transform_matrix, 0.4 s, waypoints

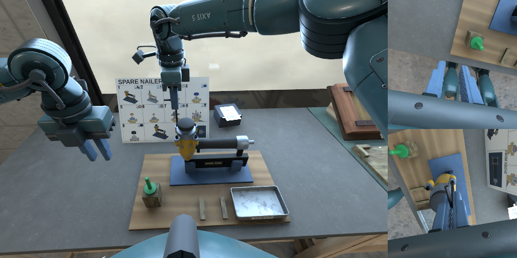R 531 31 314, -1 0 -100, 100 1 -1, 4. L 367 201 290, 1 -1 -100, 0 -100 1, 24. Base. Head -3 42. Camera 113 -4 592, 74 -4 -67, -5 -100 0
right matrix: -0.008 1.000 -0.013 0.531 1.000 0.008 0.002 0.031 0.002 -0.013 -1.000 0.314; gripper: 0.004
left matrix: 1.000 0.004 0.006 0.367 0.004 -1.000 -0.009 0.201 0.006 0.009 -1.000 0.290; gripper: 0.024
base: 0.000 0.000 0.000
head: -0.052 0.739

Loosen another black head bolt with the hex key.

right matrix: 0.182 0.983 -0.012 0.531 0.983 -0.182 0.002 0.031 0.000 -0.012 -1.000 0.308; gripper: 0.000
